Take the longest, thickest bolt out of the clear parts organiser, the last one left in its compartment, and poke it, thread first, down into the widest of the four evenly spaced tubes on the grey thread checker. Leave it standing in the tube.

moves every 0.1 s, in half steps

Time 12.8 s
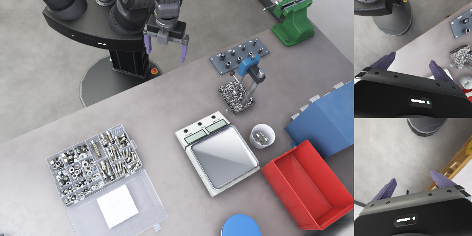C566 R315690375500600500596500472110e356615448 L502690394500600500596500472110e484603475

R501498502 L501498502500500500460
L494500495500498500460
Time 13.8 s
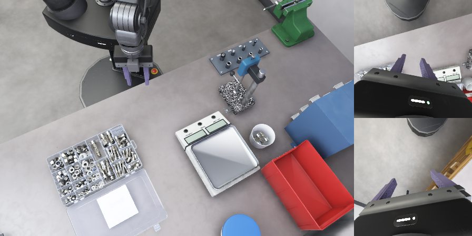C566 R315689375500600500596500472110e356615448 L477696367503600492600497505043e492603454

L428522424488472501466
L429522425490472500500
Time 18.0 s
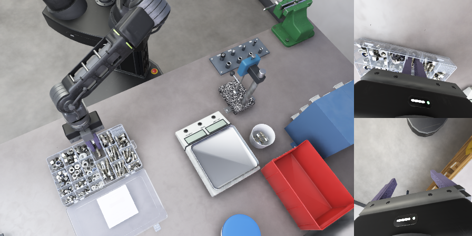C566 R315689375500600500596500472110e356615448 L442729323511597480588500548010e491636394

hold
hold
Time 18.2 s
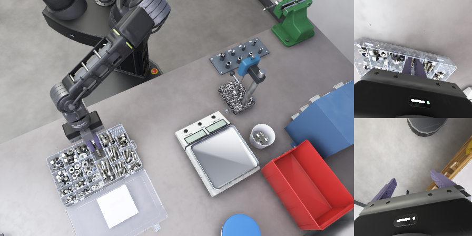C566 R315689375500600500596500472110e356615448 L442729323511597480588500548010e491636394

hold
hold
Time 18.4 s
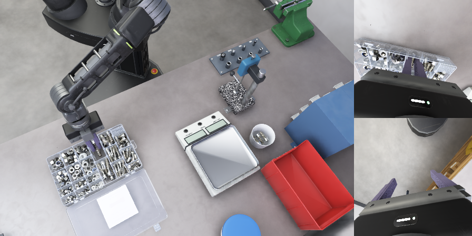C566 R315689375500600500596500472110e356615448 L442729323511597480588500548011e491636394

L501490502
L501480502e504500502
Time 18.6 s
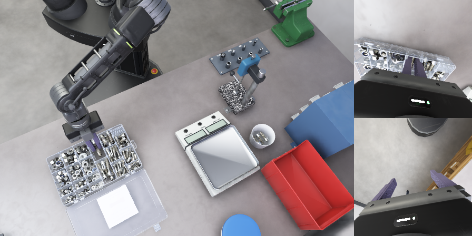C566 R315690375500600500596500472110e356615448 L442728323511597480588500548011e491636394

L502462499e505494506
L506448501e504488509
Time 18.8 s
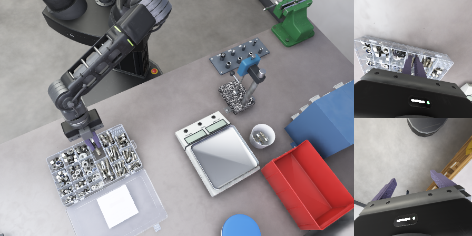C566 R315689375500600500596500472110e356615448 L443723322511597480588500548011e491635395

L513444510503504500500e505478516
L530448523508508497500e505468526
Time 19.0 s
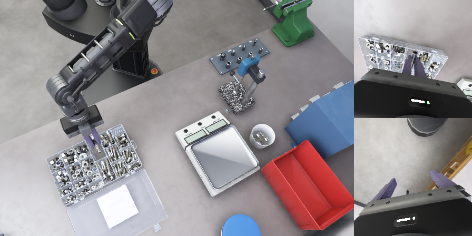C566 R315689375500600500596500472110e356615448 L445717324511598481589499546011e492633397

L554460542512514493500e515464536
L574474559517518490500e521460544
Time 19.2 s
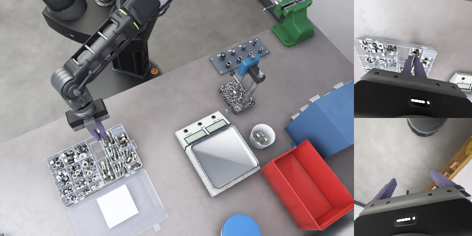C566 R315690375500600500596500472110e356615448 L452714329513598486591494540011e494628402

L586482568522520489500e525462546
L589484573523522488500e527470542
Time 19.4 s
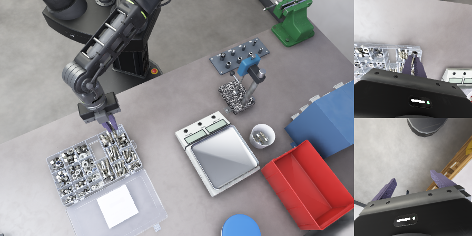C566 R315689375500600500596500472110e356615448 L459712334515598490593489534011e497624407

R501500502 L591488575525524486500e519472543
L591488572524524485500e511472542
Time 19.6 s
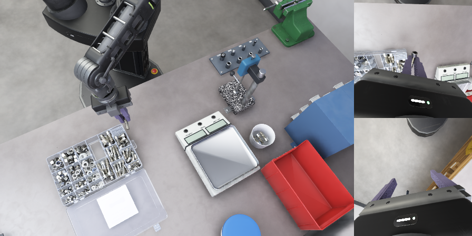C566 R315690375500600500596500472110e356615448 L471711344521598499596480522011e499620413

L591488572525522484500
L591490572527522482500
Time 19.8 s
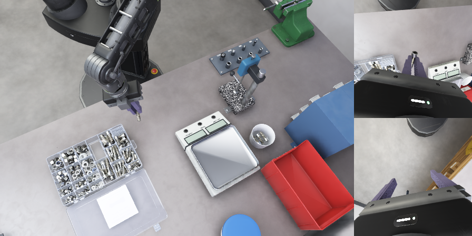C566 R315690375500600500596500472110e356615448 L481710352527596506596473511011e501617418

L588492571527522482500
L586492568527522482500e494482529
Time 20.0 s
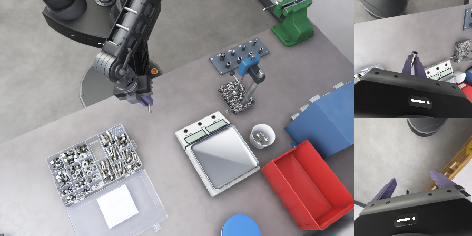C566 R315690375500600500596500472110e356615448 L491709359533593513594466500011e502615421

L585494567527522482500e476476528
L581494565527522482500e468478524
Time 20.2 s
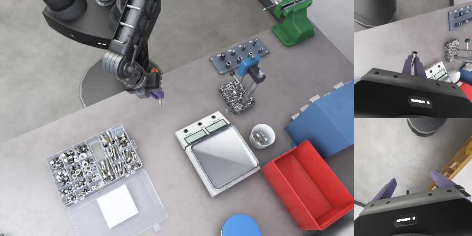C566 R315689375500600500596500472110e356615448 L500708366540590519591461489011e499612425

L577494560527520482500e469482516
L575494557527518482500e472488509
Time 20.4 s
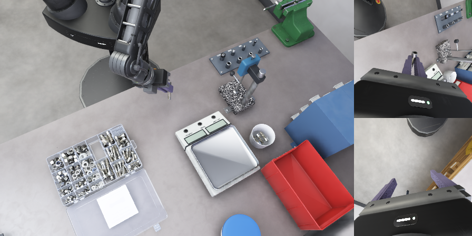C566 R315689375500600500596500472110e356615448 L508708373547585524588458478011e496610428

L573496555527518482500e474490505
L574498559530518483500e477494502
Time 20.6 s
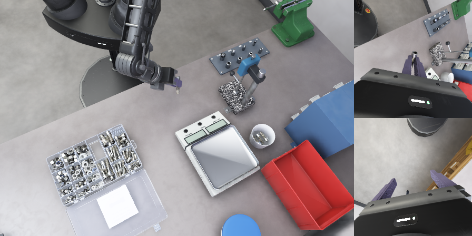C566 R315690375500600500596500472110e356615448 L516708379554579529583455467011e494609429

L577496560531518482500e480496497
L576498558532518483500e485500494
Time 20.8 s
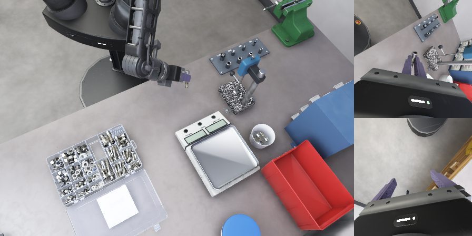C566 R315689375500600500596500472110e356615448 L524708385561572535578455456011e492608429

L576500558532516483500e490502490
L576500558532514483500e485502486
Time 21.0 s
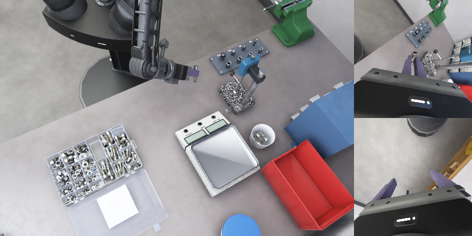C566 R315690375500600500596500472110e356615448 L533708392567563539573457447011e491609428

L577500560534514485500e474502482
L577500560532514486500e462504473
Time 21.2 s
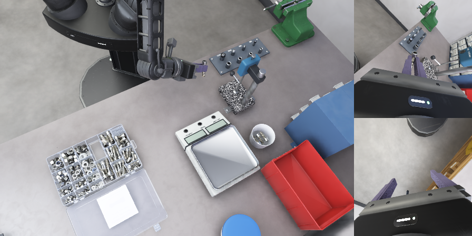C566 R315690375500600500596500472110e356615448 L541709398572555543568461438011e489609426

L580502560532514486500e450510463
L581502562535514487500e439520451
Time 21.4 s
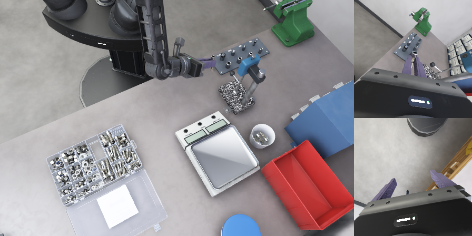C566 R315690375500600500596500472110e356615448 L550709405576545546563466430011e484610423

L580502560533512488500e451528447
L576502558532512489500
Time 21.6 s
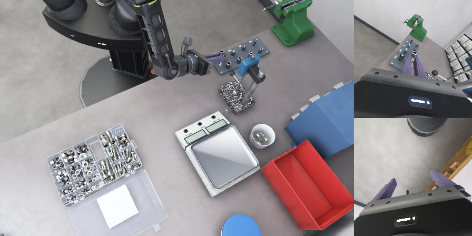C566 R315690375500600500596500472110e356615448 L558709411580536548558473424011e478613417

L560502547524510492500
L541502532515506494500
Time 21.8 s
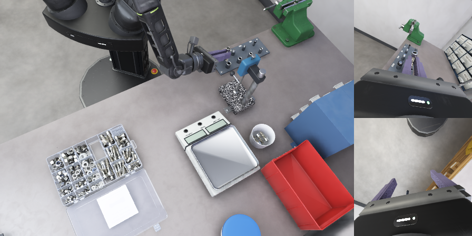C566 R315689375500600500596500472110e356615448 L564710416582530549555478420011e477616412

L520500517508504497500
L506500505
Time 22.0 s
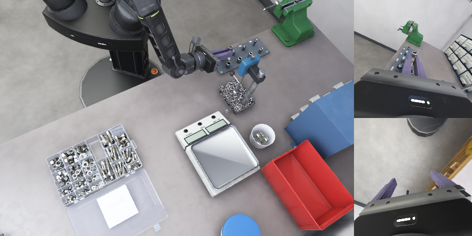C566 R315690375500600500596500472110e356615448 L566710417583528548554479419011e477617410

hold
hold
hold
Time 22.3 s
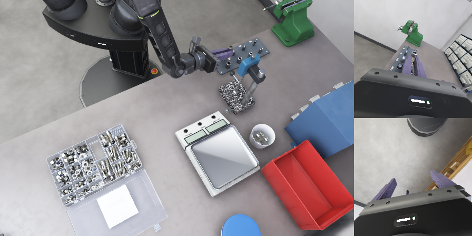C566 R315690375500600500596500472110e356615448 L566710417583528548554479418011e477617410

L502500499
L502504496
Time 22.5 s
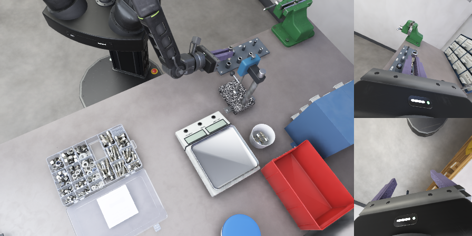C566 R315690375500600500596500472110e356615448 L566710417583528548554479419011e477618410

L502508496
L502508496
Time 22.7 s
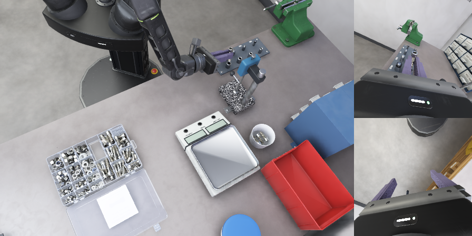C566 R315690375500600500596500472110e356615448 L567712416583528548554479418011e477619408

L502508496
L502508493
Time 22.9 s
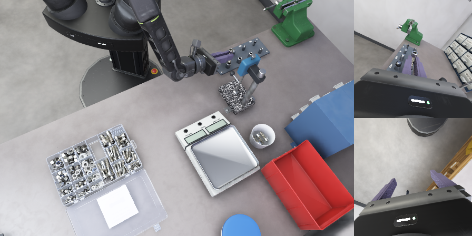C566 R315690375500600500596500472110e356615448 L567712415583528548554479418011e476620407

L502506493
L502506496
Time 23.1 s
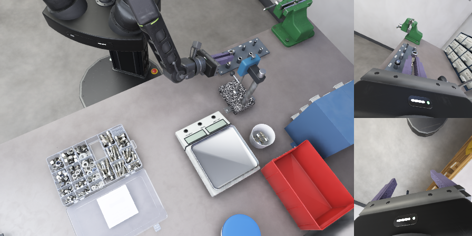C566 R315690375500600500596500472110e356615448 L567713414583528548554479419011e476621406

L502506499
L500504503
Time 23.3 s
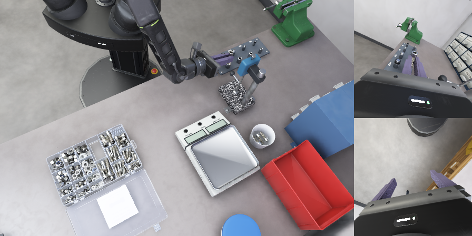C566 R315690375500600500596500472110e356615448 L567714414583528548554479419011e476621405

L498502504
L498500507
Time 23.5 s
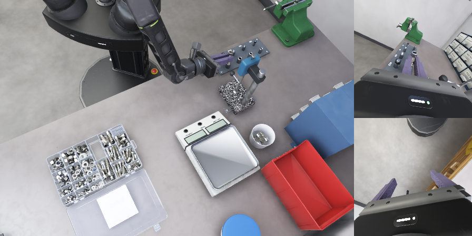C566 R315690375500600500596500472110e356615448 L567714414583528548554479419011e476622405

L498500507
L499500506503500500500
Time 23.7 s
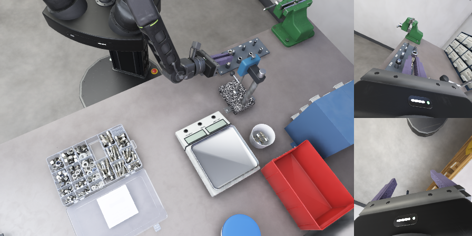C566 R315690375500600500596500472110e356615448 L567714415583528548554479418011e476621405

L500500503507500502500
L500502500509498506500
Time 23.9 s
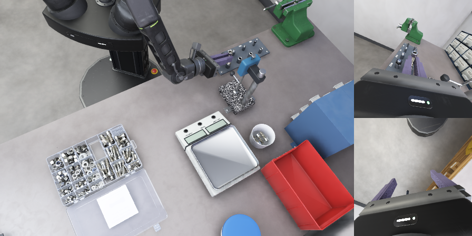C566 R315690375500600500596500472110e356615448 L567715414583527549554483418010e476622405

L502502499512498509500
L504502499514500509500
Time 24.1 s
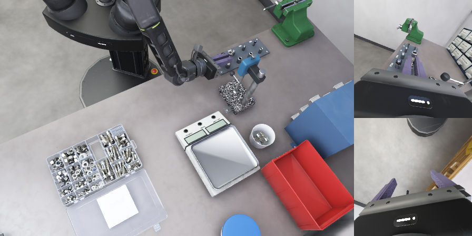C566 R315690375500600500596500472110e356615448 L567715414581528551555489418011e477622404

L503504498514502509500
L503506498514500509500
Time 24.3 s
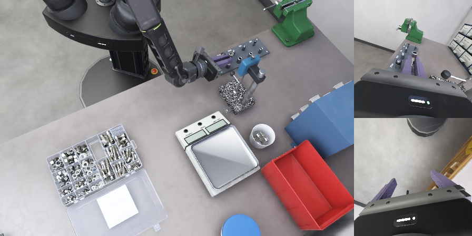C566 R315690375500600500596500472110e356615448 L567716413581528552555495417011e478623403

L503508498510500507500
L502508499
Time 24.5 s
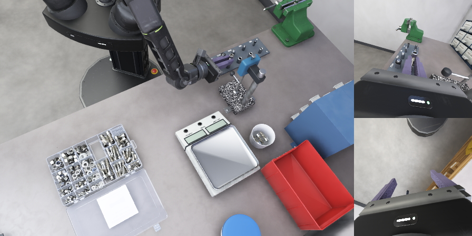C566 R315690375500600500596500472110e356615448 L568717413580528553556500417011e479624402

L500508500
L501508502500500500500
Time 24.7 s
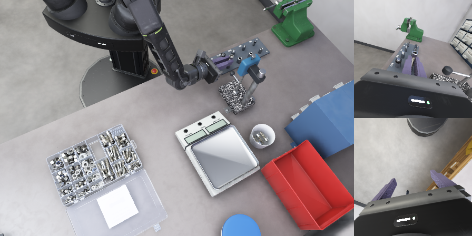C566 R315689375500600500596500472110e356615448 L568718413580528553555500417011e479625401

L501508502
L501508502
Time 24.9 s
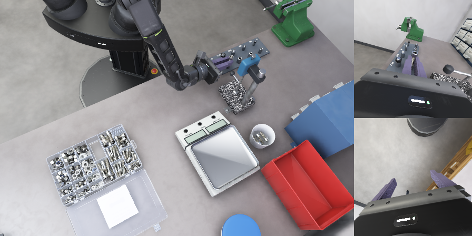C566 R315690375500600500596500472110e356615448 L568719413580528553556500417010e479626401

L501506502
hold
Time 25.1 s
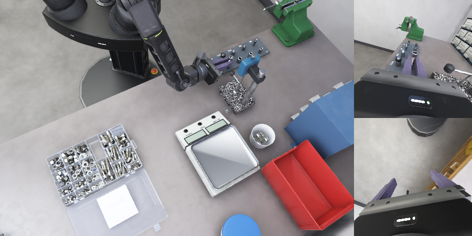C566 R315690375500600500596500472110e356615448 L568719413580528553556500417010e479627400

hold
hold
L501500502500500500513
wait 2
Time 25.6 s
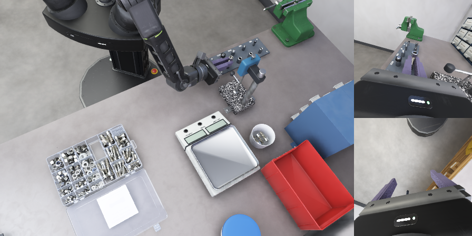C566 R315690375500600500596500472110e356615448 L568720413580528554556500417010e479627400

hold
hold
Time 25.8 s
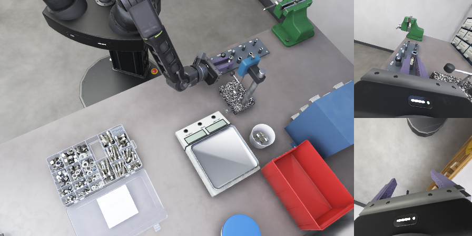C566 R315690375500600500596500472110e356615448 L568720413580528553556500417022e479627400

hold
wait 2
L494496499
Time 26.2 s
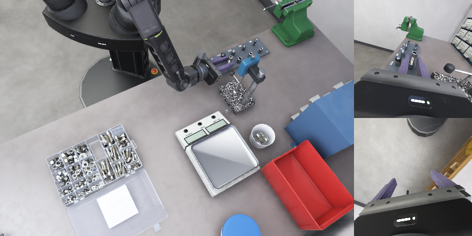C566 R315690375500600500596500472110e356615448 L568720413580528553556500417023e479627400

L488494494
L479486488
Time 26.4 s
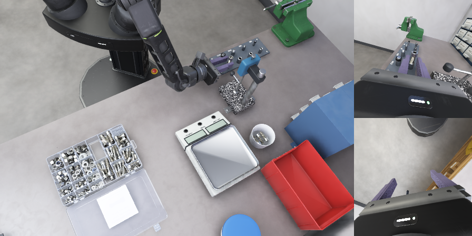C566 R315690375500600500596500472110e356615448 L567719412580528553556500417023e478626400

L467470479
L459454475
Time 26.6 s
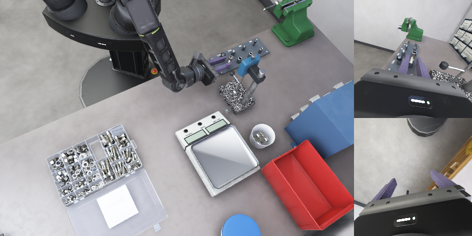C566 R315690375500600500596500472110e356615448 L563716410580528553555500417023e477624403

L458440474e475466536
L464442479e462474529
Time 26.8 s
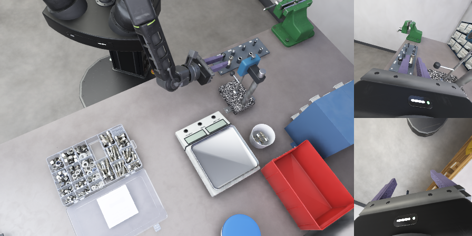C566 R315690375500600500596500472110e356615448 L560712407580528553555500417023e475620407

L475458486e463486517
L487476492e472496506
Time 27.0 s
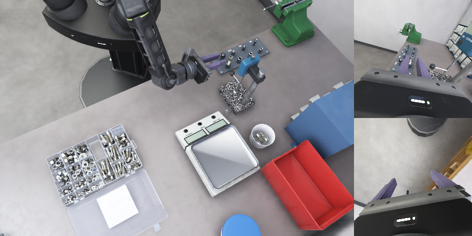C566 R315690375500600500596500472110e356615448 L555705405580529553555500417023e471618410

L496488498e486502501
hold
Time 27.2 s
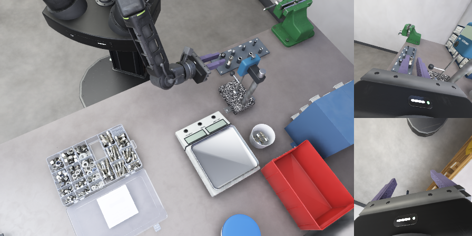C566 R315690375500600500596500472110e356615448 L555704404580528553555500417023e469618410

hold
hold
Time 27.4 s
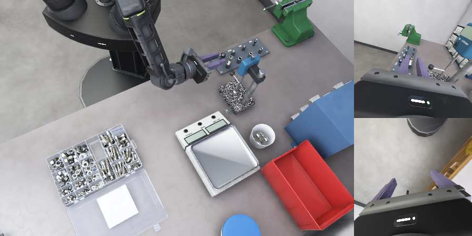C566 R315690375500600500596500472110e356615448 L555704404580528553556500417023e469618410

hold
hold
